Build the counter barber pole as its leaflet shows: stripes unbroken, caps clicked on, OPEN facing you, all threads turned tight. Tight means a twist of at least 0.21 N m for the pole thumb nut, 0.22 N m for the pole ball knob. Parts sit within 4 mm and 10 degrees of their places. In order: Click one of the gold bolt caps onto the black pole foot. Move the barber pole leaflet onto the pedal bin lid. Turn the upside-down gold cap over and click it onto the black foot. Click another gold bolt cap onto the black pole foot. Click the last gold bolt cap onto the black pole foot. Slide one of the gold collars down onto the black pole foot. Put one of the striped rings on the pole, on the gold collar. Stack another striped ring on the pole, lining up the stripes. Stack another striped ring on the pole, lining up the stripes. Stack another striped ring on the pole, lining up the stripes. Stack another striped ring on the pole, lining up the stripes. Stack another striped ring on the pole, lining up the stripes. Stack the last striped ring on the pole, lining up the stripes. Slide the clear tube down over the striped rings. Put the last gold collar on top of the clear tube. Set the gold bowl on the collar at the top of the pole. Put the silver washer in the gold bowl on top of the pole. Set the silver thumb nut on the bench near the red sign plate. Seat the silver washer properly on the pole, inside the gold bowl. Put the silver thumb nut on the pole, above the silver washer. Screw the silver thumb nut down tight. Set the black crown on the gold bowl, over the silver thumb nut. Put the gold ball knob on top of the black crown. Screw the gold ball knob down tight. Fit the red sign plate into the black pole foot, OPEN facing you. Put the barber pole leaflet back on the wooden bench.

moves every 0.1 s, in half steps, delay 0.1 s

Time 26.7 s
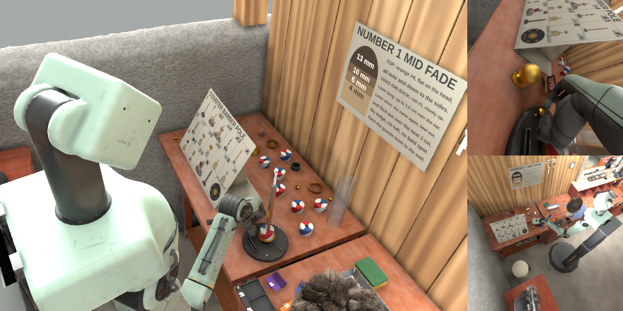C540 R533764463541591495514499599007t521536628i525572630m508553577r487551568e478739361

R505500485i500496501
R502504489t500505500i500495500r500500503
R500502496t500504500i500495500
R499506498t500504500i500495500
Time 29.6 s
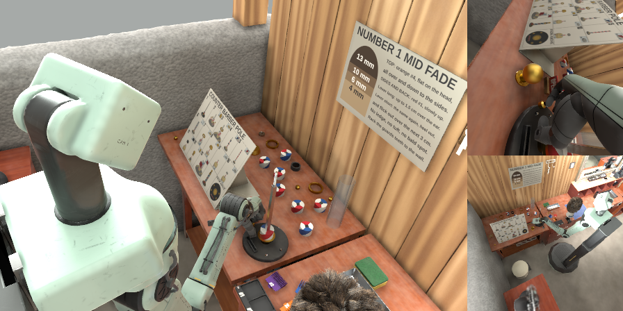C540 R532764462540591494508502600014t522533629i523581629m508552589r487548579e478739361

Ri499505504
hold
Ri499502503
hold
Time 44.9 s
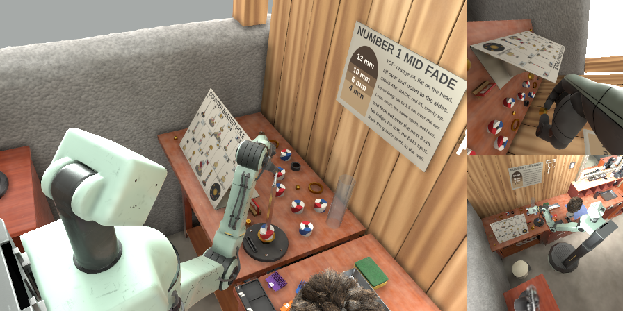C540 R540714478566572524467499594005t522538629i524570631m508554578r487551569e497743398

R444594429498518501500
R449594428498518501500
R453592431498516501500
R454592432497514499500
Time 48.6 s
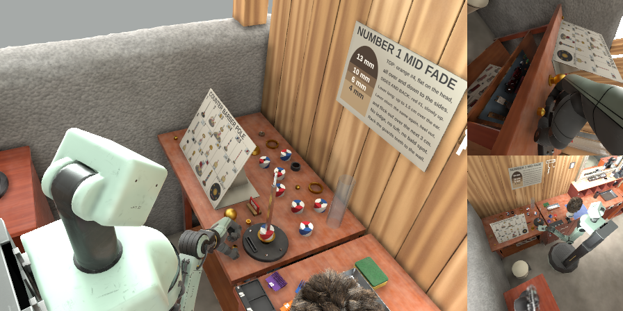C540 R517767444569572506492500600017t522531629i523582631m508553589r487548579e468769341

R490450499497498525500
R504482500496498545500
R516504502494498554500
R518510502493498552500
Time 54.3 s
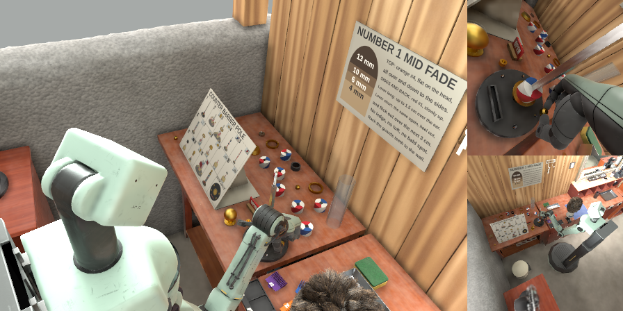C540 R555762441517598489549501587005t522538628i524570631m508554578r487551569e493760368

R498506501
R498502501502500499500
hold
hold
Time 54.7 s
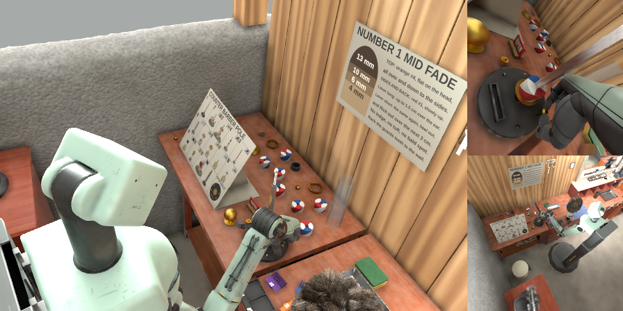C540 R555763441518598490550500587005t522538628i524570631m508554578r487551569e492761367

Rt501504498i501495498
R502502499t501507497i501493496
R501508497t501508497i501492496m500500499
R501510497t501510497i502491496r499501499
R502510499m500500498
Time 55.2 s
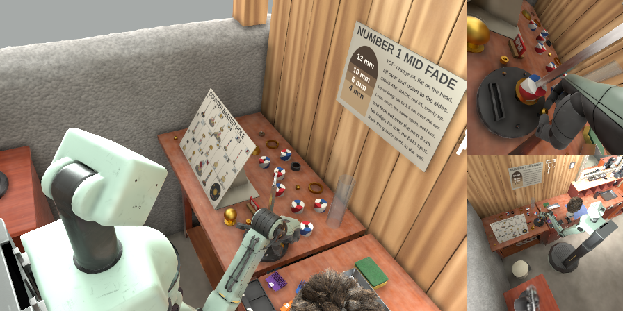C540 R555764441518598490550500587004t522538628i524569630m508554578r487551569e492761366

R500510500t501509496
R500512500r500500499
R500512500
R500510500
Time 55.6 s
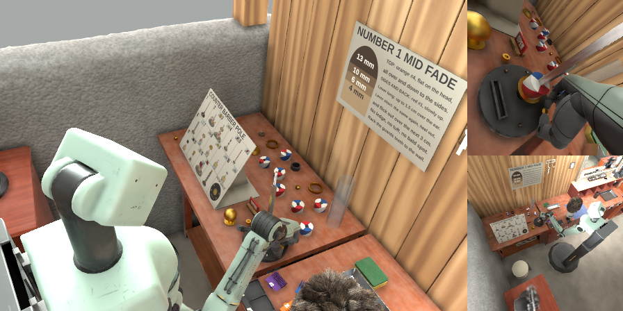C540 R556767440518598490550500587004t522538628i525569631m508554576r486552568e491762365

R500512500
R500512500
R500514500
R500518500
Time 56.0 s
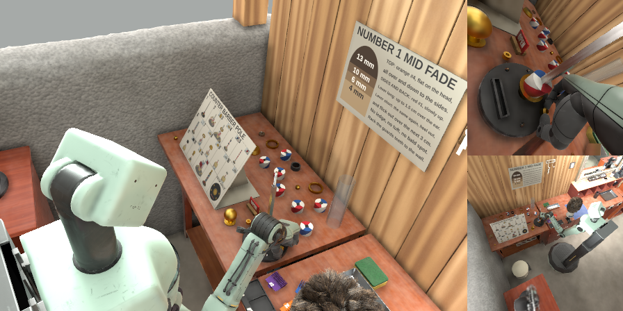C540 R556768440518598490550500587004t521538627i525569630m508554576r486551567e490762364

R500522500
R500524500
R501502502500500500500
R501502502498500501500
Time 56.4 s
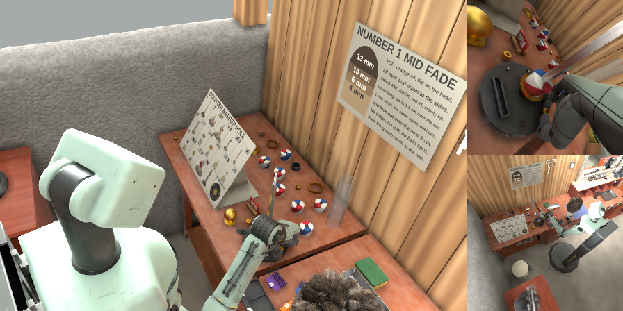C540 R556768440519598491550498587004t521538627i525569630m508554576r486551567e490762364

R501504502
hold
hold
hold
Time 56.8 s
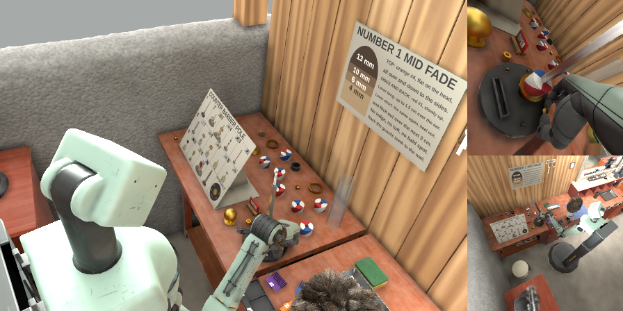C540 R556768440518598491550499587004t521538628i525569630m508554576r486551567e490762364

R498496501497500499500t502507498i501493497
R498490501t500502499i500497499
R500492500t500499500i500500499
R502492499i500500499
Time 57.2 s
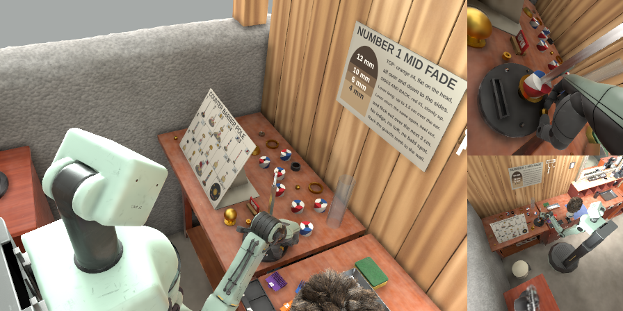C540 R555767440518598489550500587005t521538628i525569631m508554576r486551567e490762365

R512490492t500499499i500500499
R526492485t500499500i500501500
R541490478t500497500i499505500m500499503r500499503
R546488472t501493501i499510500m500498508r500498507
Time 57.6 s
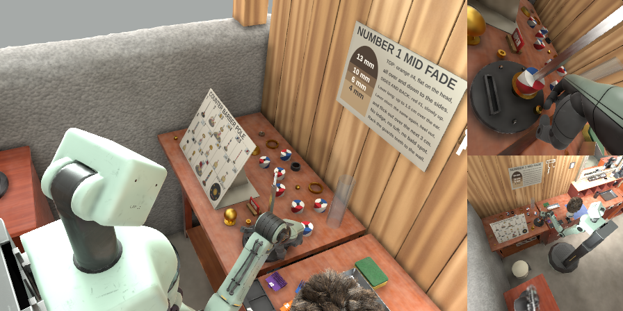C540 R561765438518598490550500587007t521536628i525571631m508554576r486551568e494761365

R538488478t501495501m500498509r501497508
R526492485t501498501i499505500m500500507r501498508
R512496492t500501500m500501506
R503498498t500502500r500500503
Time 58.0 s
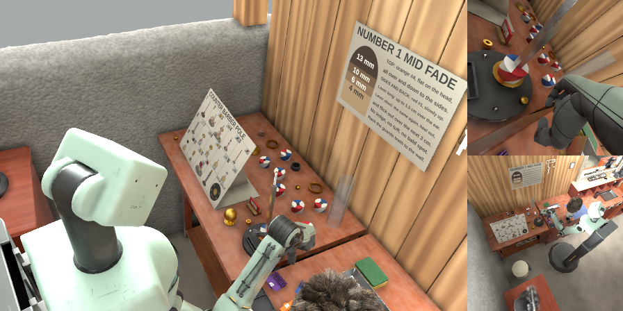C540 R567763434518598490549500587015t522531629i523580631m508552587r487548578e497760365

hold
hold
Rr500500501
R500496500m500500501
R500488500e499488498
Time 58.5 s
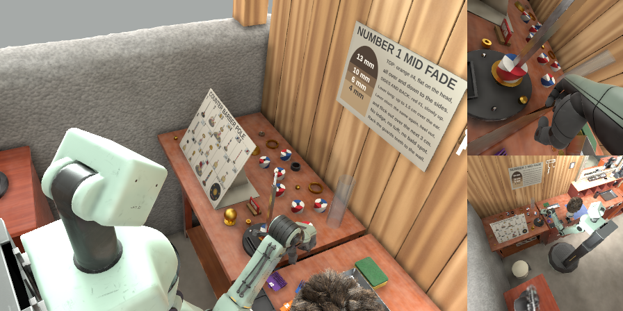C540 R567763434518598490550500587014t522533629i523580631m508553589r487548580e497760365

R500478500e499476498
R500470500e499468498
R499464498e499464498
R500458500e500460500
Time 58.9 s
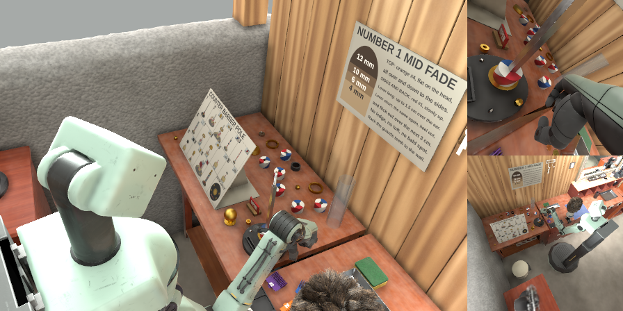C540 R567757434518598490550500587014t522533629i523580631m508553590r487548580e497755365

R500450500e504458502
R500448500e505456504
R500456500e501458502
R500462500e500460500
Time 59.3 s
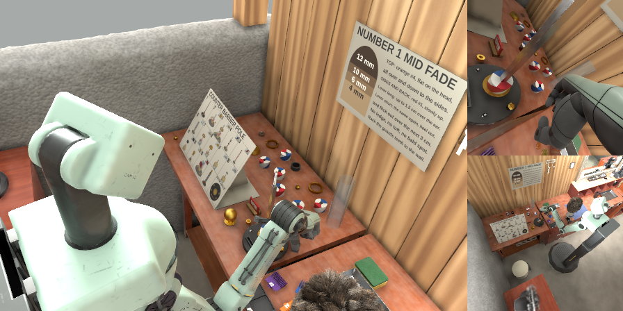C540 R567746434519598490550500587014t522533629i523580631m508553590r487548580e498744366

R500460500e500460500
R500458500e500460500
R500460500e499460498
R500460500e499460498
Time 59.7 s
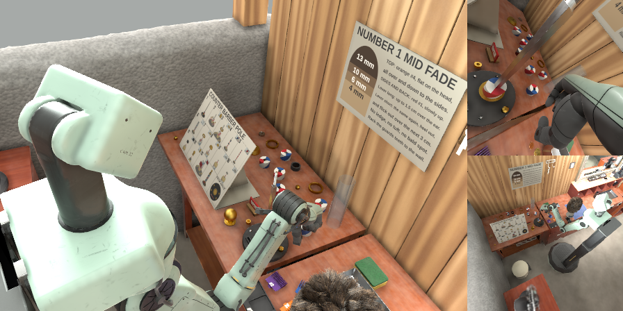C540 R567737434519598490550500587014t522533629i523580631m508553590r487548580e498735366

R500462500e499460498
R500460500e500460500
R500460500e500460500
R500458500e500460500
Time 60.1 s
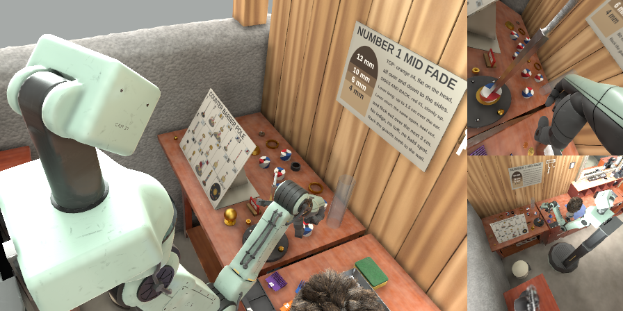C540 R567729434518598490550500587014t522533629i523580631m508553590r487548580e498728366

R500460500e500460500
R500462500e499460498
R500460500e500460500
R500460500e500460500
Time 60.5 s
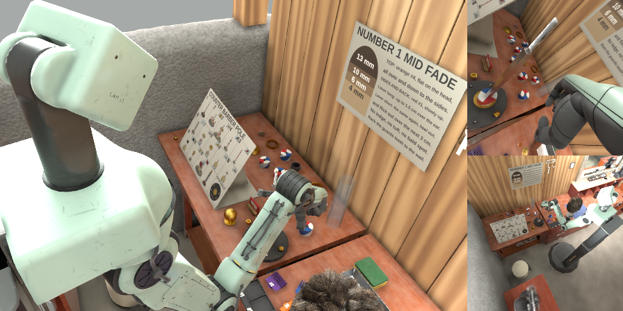C540 R567720434518598490550500587014t522533629i523580631m508553590r487548580e498719366

R500460500e500460500
R500460500e500460500
R500460500e500460500
R500458500e500460500
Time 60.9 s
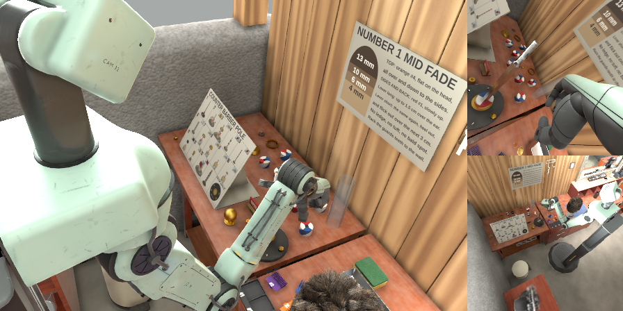C540 R567711434518598490550500587014t522533629i523580631m508553590r487548580e498710366

R500458500e500460500
R500460500e499460498
R500460500e499460498
R500460500e499460498
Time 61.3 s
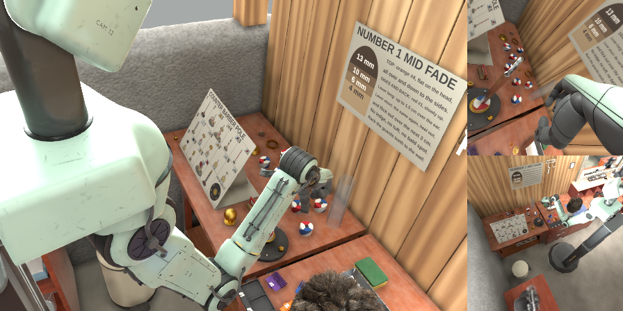C540 R567701434519598490550500587014t522533629i523580631m508553590r487548580e498699366

R500462500e499460498
R500468500e495462496
R500476500e494470494
R500486500e498482497
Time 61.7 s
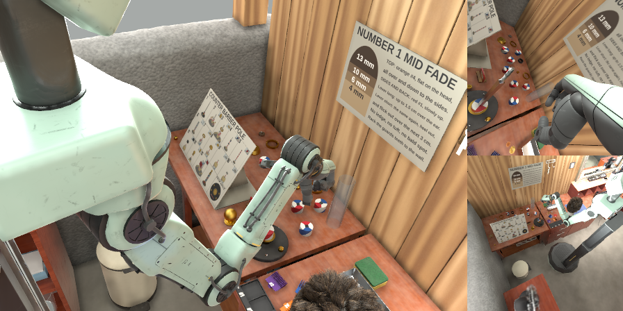C540 R567694434519598490550500587014t522533629i523580631m508553590r487548580e497692365

R500494500
hold
hold
hold
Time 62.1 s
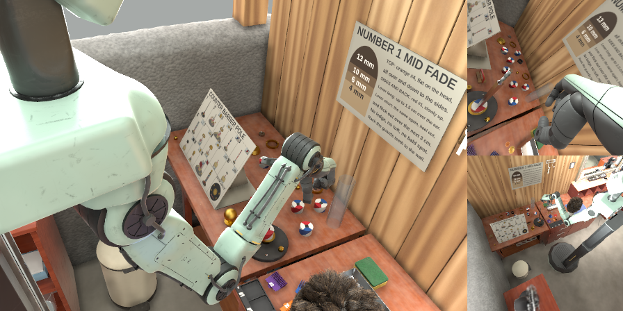C540 R567693434518598490550500587014t522533629i523580631m508553590r487548580e497690365

B499500500
B494500499
B487500497
B480500496
B474500495
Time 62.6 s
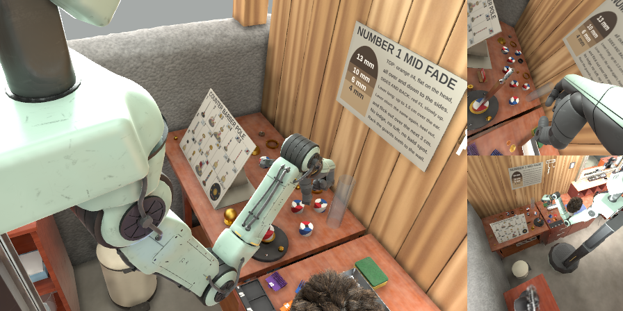C540 R566694432518598489550500587014t522533629i523580631m508553590r487548580e495690363

B467500494
B461500492
B456500491
B451501490
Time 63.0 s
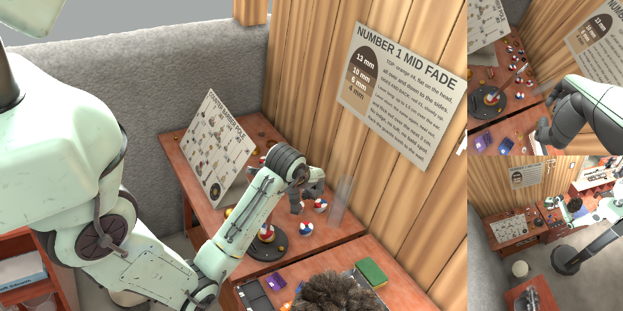C540 R556693422518598489551500586014t522533629i523580631m508553590r487548580e484690355

B446501489
B443501490
B441501489
B439501488
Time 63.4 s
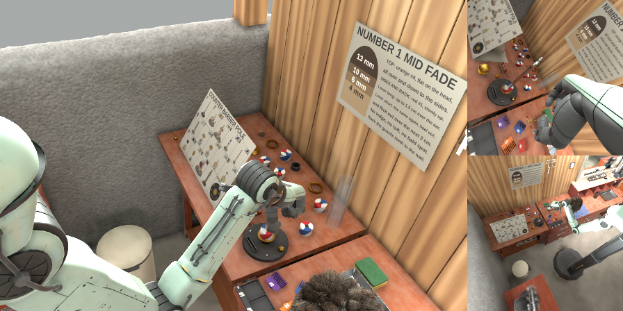C540 R537693403518598488555500584014t522533629i523580631m508553590r487548580e461690336

B437501489
B437501489
B438501488
B439501488
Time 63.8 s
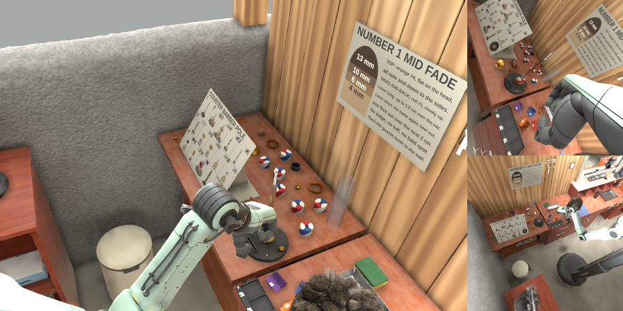C540 R520693386517598488558500582014t522533629i523580631m508553590r487548580e444690324

B440500489
B444500490
B448500489
B452500489
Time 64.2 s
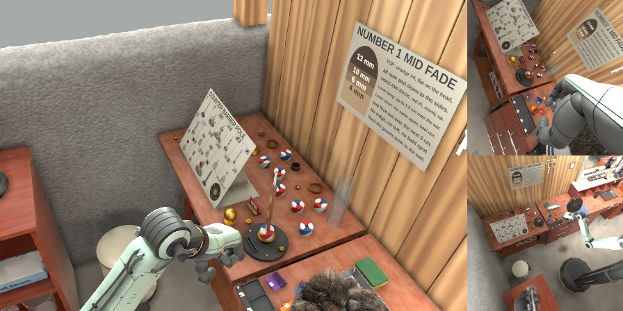C540 R498693367517598487561500580014t522533629i523580631m508553590r487548580e417690307

B456500490
B462500492
B468500493
B474500494
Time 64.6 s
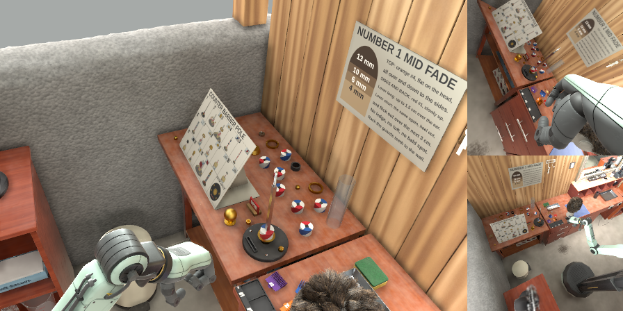C540 R485693356517598487562500578014t522533629i523580631m508553590r487548580e405690299

B481500496
B488500498
hold
B499500504
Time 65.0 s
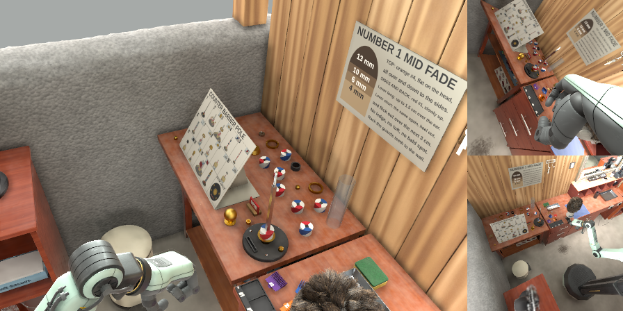C540 R478693351517598487563500577014t522533629i523580631m508553590r487548580e398690295

B500500513
B500500524
B500500533
R496498501 B500500541
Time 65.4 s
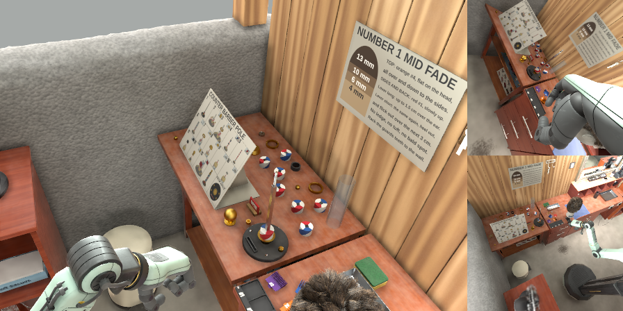C540 R475693356517598487561500580014t522533629i523580631m508553590r487548580e396690297

R497500503 B500500549
B500500555
B500500559
B500500562
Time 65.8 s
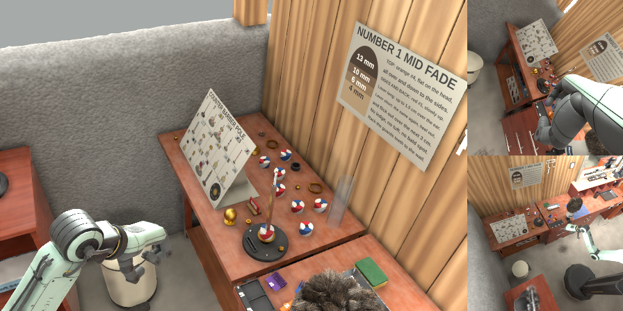C540 R459693374519598490548500588014t522533629i523580631m508553590r487548580e391690304

B500500564
B500500563
B500500560
B500500556
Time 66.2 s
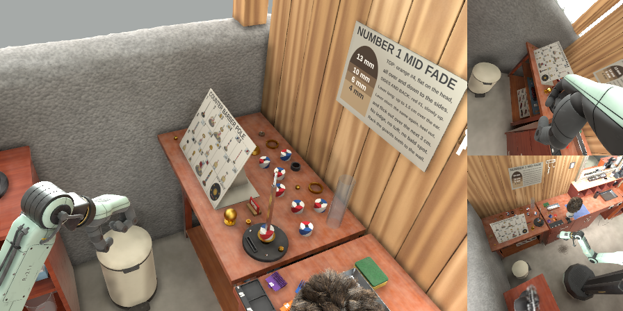C540 R436693394520598494531500595014t522533629i523580631m508553590r487548580e382690312

B500500551
B500500545
B500500537
B500500528
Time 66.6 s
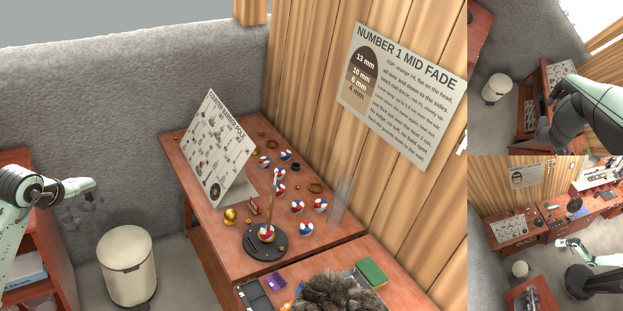C540 R412693408521598497514500599014t522533629i523580631m508553590r487548580e372690318

R502500500 B500500518
B500500508
R504500497 B503500502
B508500500
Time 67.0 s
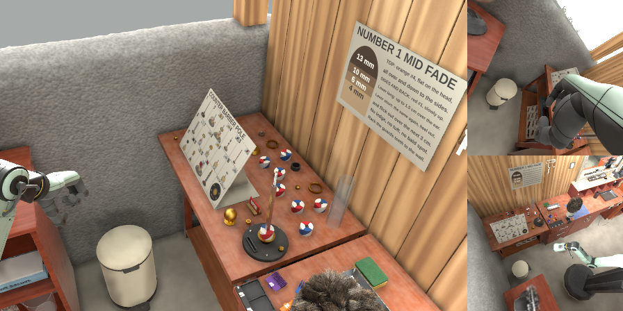C540 R405693411521598498509500600014t522533629i523580631m508553590r487548580e370690319

B514500499
B520500499
B526500499
B531500499
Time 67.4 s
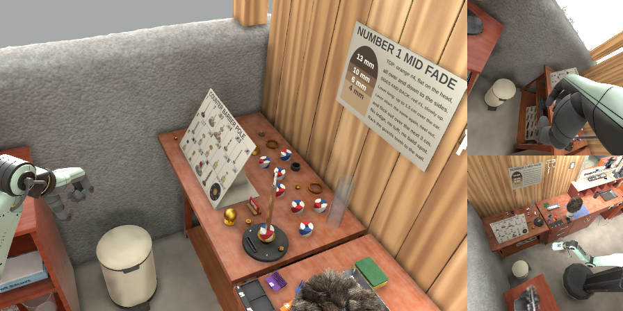C540 R408693415521598498509500600014t522533629i523580631m508553590r487548580e373690324

B536500499
B542500499
B546500499
B550500499
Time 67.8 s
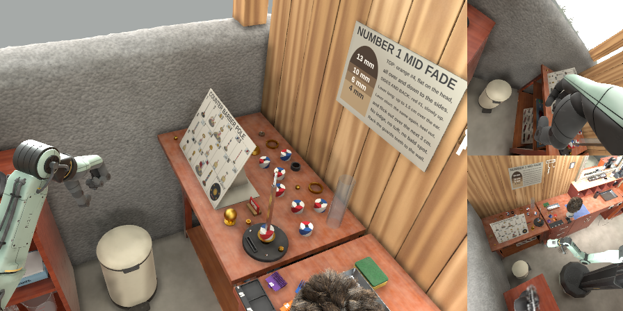C540 R416693429521598498509500600014t522533629i523580631m508553590r487548580e381690337

B554500499
R500500502 B558500500
B560500500
B562500499
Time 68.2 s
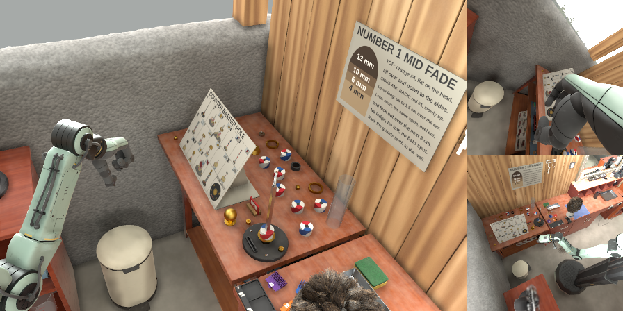C540 R429693449521598498509500600014t522533629i523580631m508553590r487548580e394690358

B563500499
B564500499
B564500499
B563500499
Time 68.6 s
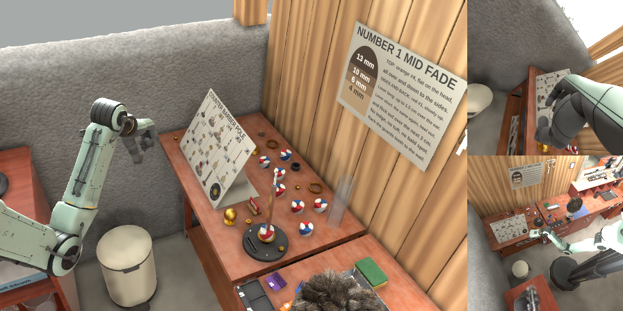C540 R443693473521598498510500600014t522533629i523580631m508553590r487548580e408690382

B563500499
B561500499
B559500499
B556500499
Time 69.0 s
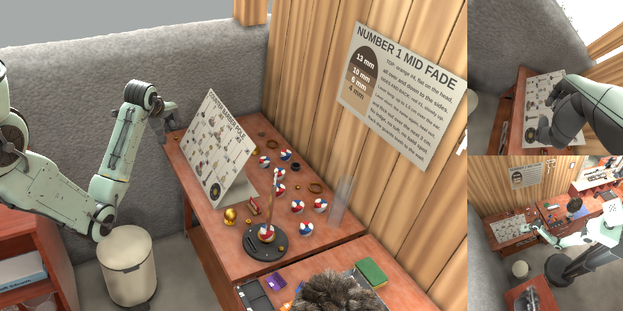C540 R460693500521598498510500600014t522533629i523580631m508553590r487548580e426690411

B552500499
B548500499
B544500499
B540500499
